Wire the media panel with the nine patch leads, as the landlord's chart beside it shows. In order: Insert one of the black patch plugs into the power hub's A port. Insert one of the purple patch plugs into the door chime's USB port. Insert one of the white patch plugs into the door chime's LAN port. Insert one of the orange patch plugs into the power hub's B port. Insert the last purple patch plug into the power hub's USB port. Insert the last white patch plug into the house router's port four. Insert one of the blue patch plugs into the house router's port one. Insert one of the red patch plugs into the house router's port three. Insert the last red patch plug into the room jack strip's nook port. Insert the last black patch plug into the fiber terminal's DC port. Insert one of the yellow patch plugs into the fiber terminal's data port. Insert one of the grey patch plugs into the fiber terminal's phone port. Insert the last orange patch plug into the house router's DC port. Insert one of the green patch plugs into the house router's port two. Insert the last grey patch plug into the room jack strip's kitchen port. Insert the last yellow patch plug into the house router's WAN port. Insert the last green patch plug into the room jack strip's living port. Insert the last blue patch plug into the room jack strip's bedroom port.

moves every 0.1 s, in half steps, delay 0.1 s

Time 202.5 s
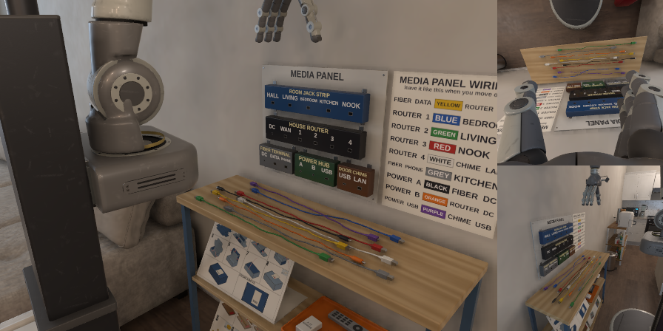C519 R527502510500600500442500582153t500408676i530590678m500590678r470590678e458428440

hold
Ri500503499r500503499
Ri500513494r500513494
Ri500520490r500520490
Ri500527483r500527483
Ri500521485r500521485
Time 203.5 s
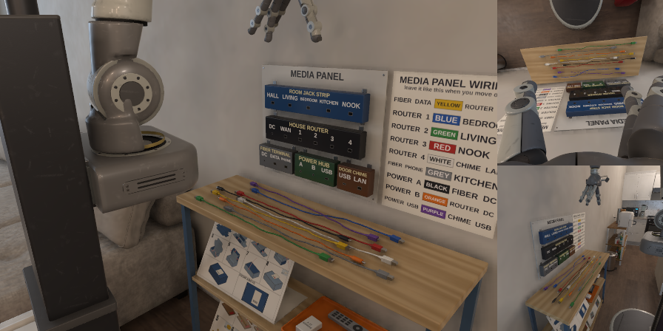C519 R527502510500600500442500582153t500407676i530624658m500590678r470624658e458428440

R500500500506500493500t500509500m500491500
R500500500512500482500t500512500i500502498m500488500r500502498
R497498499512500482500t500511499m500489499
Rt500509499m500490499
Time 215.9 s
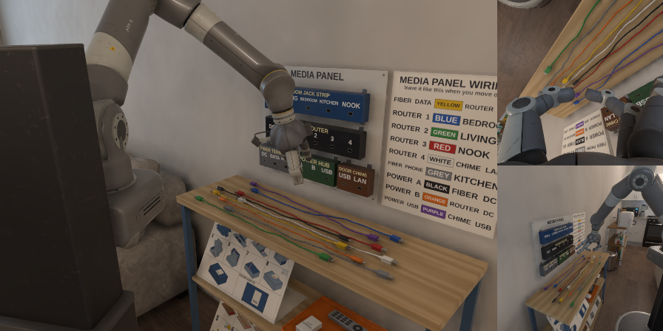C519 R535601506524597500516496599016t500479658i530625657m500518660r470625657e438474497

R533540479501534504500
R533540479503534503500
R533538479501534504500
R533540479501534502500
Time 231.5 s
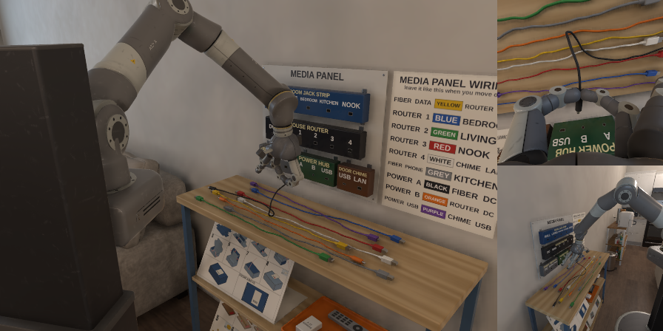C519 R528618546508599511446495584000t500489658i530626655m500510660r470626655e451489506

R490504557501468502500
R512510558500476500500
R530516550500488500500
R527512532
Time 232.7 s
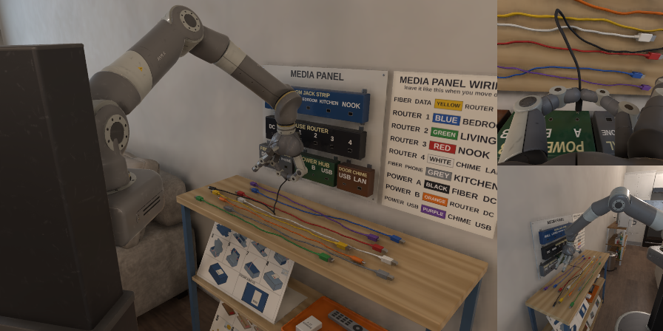C519 R531621562505599513429494570000t500489658i530626655m500510660r470626655e456499510

R517488511
R517494511
R511504511
R506508510
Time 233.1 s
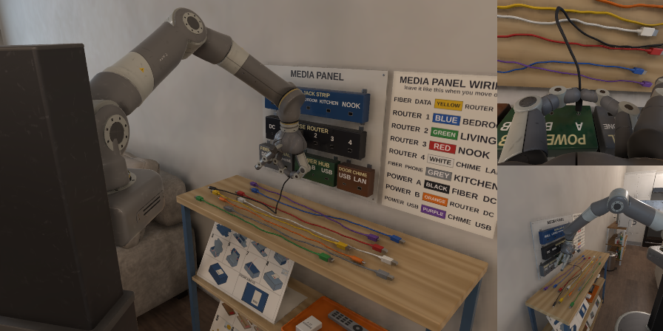C519 R534619564504599513428494569000t500489658i530626655m500510660r470626655e458500510

R508506510
R506504504
hold
hold
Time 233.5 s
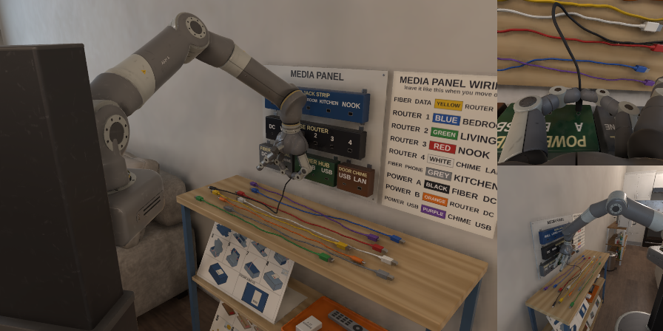C519 R535621565504599513428494569000t500489658i530626655m500510660r470626655e460503511

hold
R500500500
hold
R501502502
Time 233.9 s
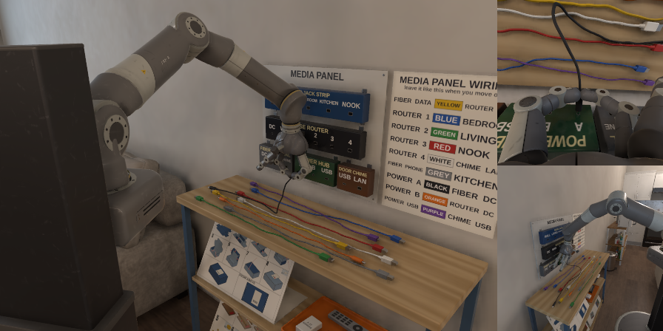C519 R535621565505599513428494569000t500489658i530626655m500510660r470626655e459503511

hold
R503502501
hold
hold
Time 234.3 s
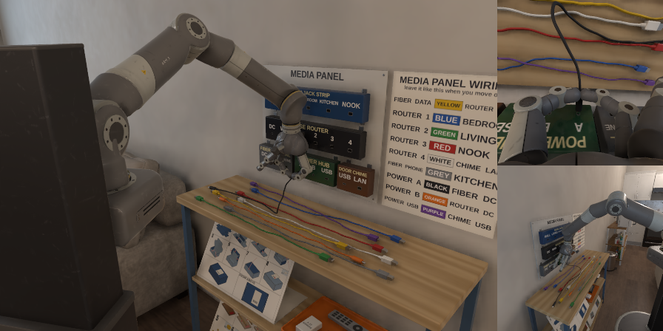C519 R535621566505599513428494569000t500489658i530626655m500510660r470626655e460503511

hold
R501500502
R501502504
hold
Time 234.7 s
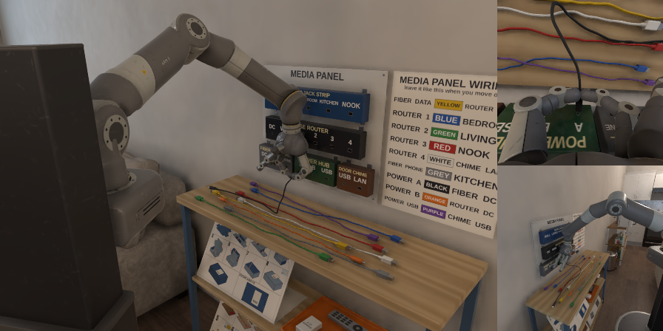C519 R535621566505599513428494569000t500489658i530626655m500510660r470626655e460504511

hold
hold
R500494500
R502490499
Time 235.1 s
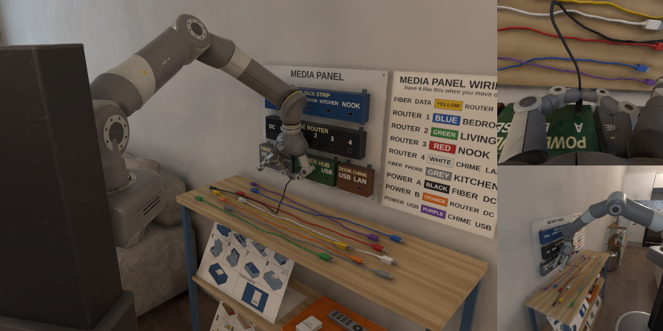C519 R536621566505599513428494570000t500489658i530626655m500510660r470626655e460504511

R503486501
R503484503
R504488505
R507492506
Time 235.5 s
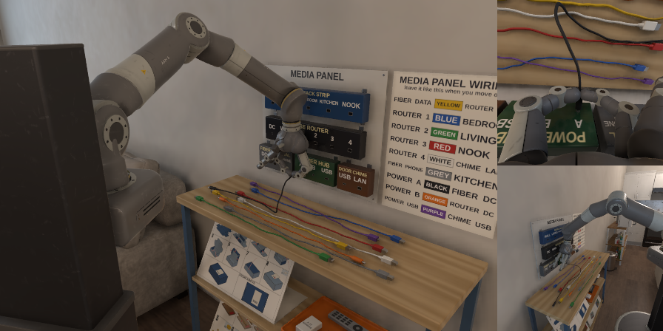C519 R535619566504599512428494569000t500488658i530626655m500510660r470626655e460503511

hold
hold
R506492504501500497500
hold
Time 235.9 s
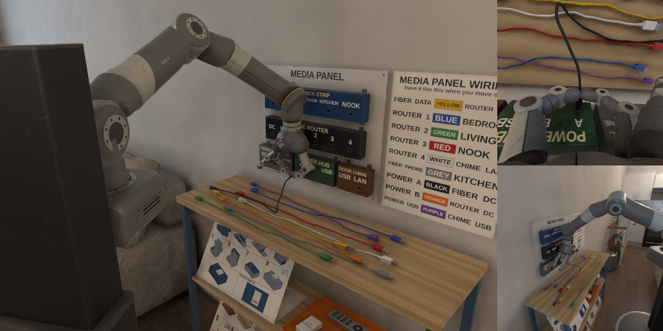C519 R536619566504599512428494569000t500489658i530626655m500510660r470626655e460503511

hold
R507490508503500497500
R508488510505500496500
R508488510506500493500
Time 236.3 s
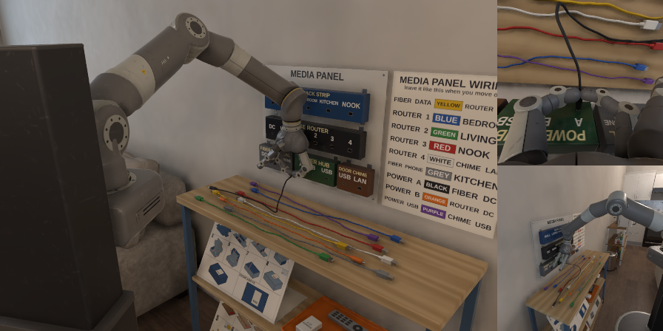C519 R536619566505599512428495569000t500488658i530626655m500510660r470626655e460503511

R511488511508500493500e497484493
R511490511508500493500
R513490512508498493500
R513492512506500493500
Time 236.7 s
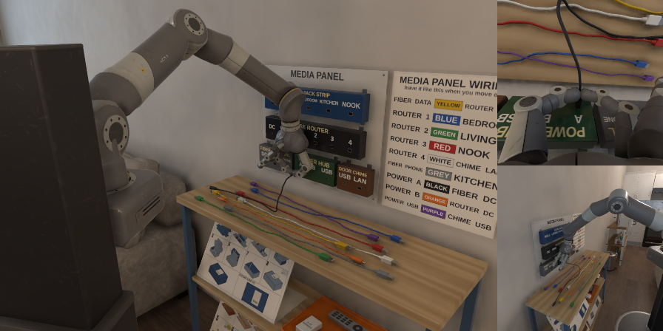C519 R537619567508598516428495569000t500488659i530626655m500510660r470626655e459501510

R513490510505500496500t500512492
R513490512
hold
hold
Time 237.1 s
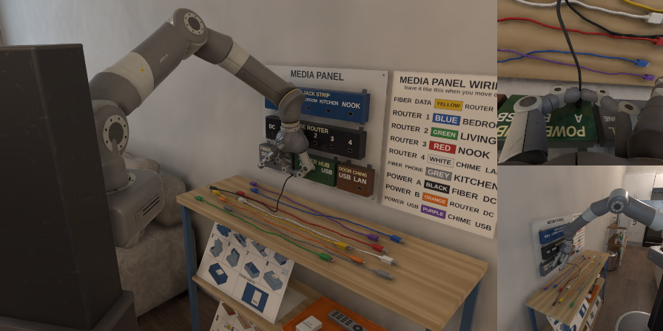C519 R537619567509598517427495568000t500488659i530626655m500510660r470626655e459501510

R505494507t500492499i500498501m500508500r500498502
R501496502t500487499m500513499
R500498500t500486499i500499501m500515499
Rt500489500m500508501
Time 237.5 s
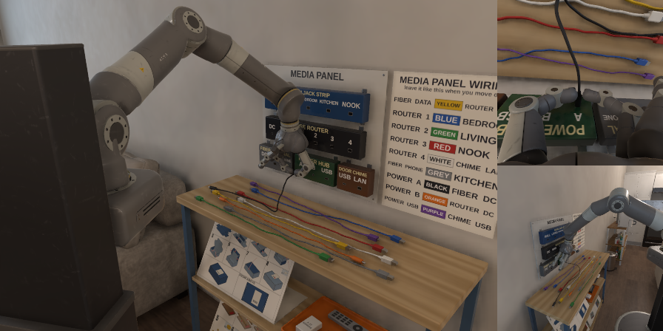C519 R537618567510598519427495568014t500481657i530624657m500518659r470625657e458500510

Rt500498500m500500501
Rt500502501
Rt500503501
hold
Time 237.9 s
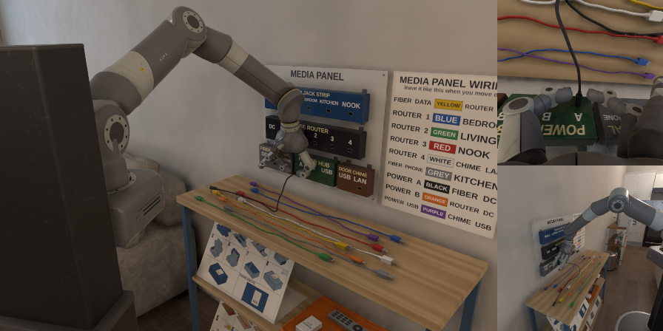C519 R537618567510598519427495568022t500476658i530625657m500521660r470624657e458499510

R497494497t500503500m500498500
R483460485t500503499i500498502m500495498r500499501
R476430466t500502500i500501500m500499500r500501500
R498444439503500497500t500503498i500498502m500495498r500498502
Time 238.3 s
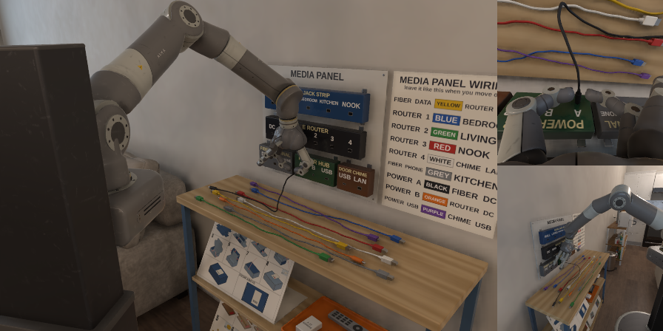C519 R535613565510598519427495568016t500479658i530624658m500518659r470624657e456496509

R530480418505500496500t500501500i500500499m500501501r500499500
R556506412506498498500r500501499
R566514416506498498500t500499501i500503498r500505496e559486458
R569516418506498498500r500503497e563494458
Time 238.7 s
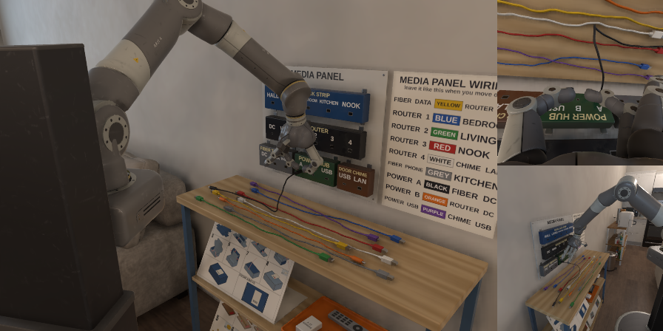C519 R542609548513597523426494567015t500480658i530621661m500518660r470621660e458486501

R570516419507498497500i500503497r500502498
R570518419507500495500
R570516419507500495500
R570516419507498497500
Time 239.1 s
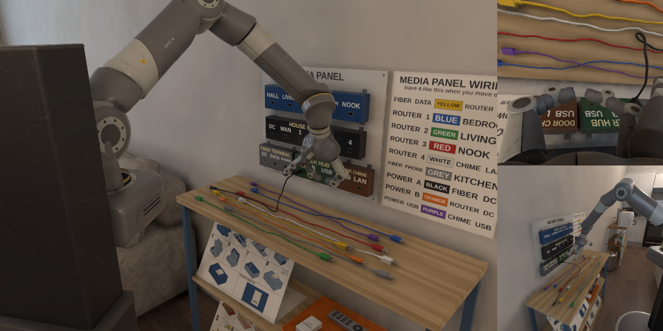C519 R558613530515595527426493566016t500479658i530624657m500518660r470625657e471485492

R570518419507498497500
R569518418507498495500
R568518420507498495500
R573524427509500495500
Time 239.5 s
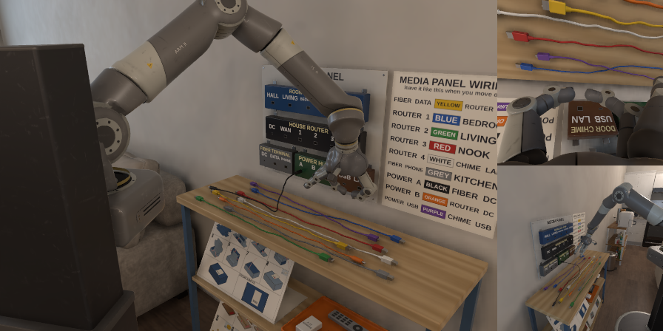C519 R574617513517593533424491565016t500479658i530624657m500518660r470625657e485489482

R572536438507500497500e564542449
R568556470505500496500
R557568504503500497500
R535556519
